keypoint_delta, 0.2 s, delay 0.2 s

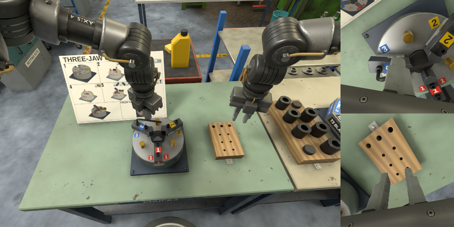R 247 476 355, 0 100 0, 96 0 -28, 26. L -83 491 375, 0 100 0, 79 0 -62, 0. Base. Camera 647, 0 78 62, 100 0 0

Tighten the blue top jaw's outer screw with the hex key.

R498499499500500500500500500 L431500458502499503500499501
